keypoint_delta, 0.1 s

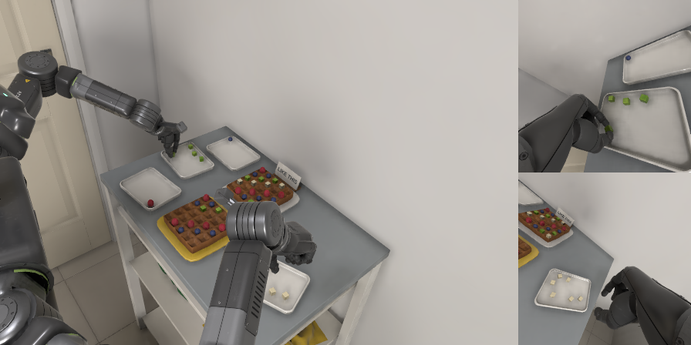R 88 654 516, -1 100 0, 74 0 67, 12, tips 15 27 125, 15 66 126, 6 44 74, -10 40 66, -22 39 60. L -233 805 1068, 0 100 0, -30 0 -95, 2, tips 15 -34 124, 16 -58 126, 7 -43 72, -10 -40 64, -21 -39 58. Base. Camera 827, 4 63 77, 100 -6 0

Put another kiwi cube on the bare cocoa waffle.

R500500500503500503497500497t500500500i500500500m500500500r500500500l500500500 L501492499501501504498501495t500496499i500503499m500500497r500500497l500500498 B500500500
